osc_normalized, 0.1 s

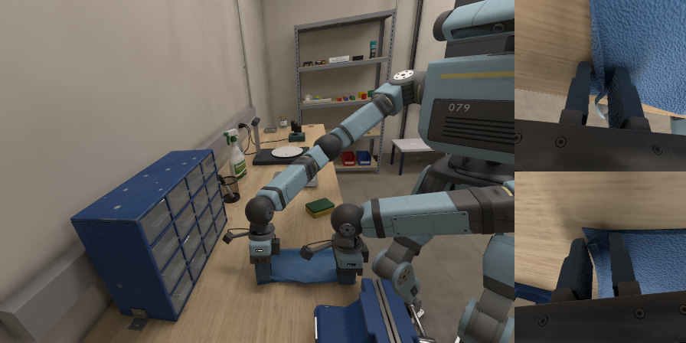R 855 -196 23, 20 23 -95, -62 -72 -31, 20. L 694 -58 19, 0 0 -100, -65 -76 0, 20. Camera 1078 213 533, -47 -79 -41, -83 55 -12

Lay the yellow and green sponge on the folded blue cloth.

[-0.004, -0.002, 0.025, 0.000, 0.000, 0.000, 0.57, 0.005, 0.005, 0.025, 0.000, 0.000, 0.000, 0.57]
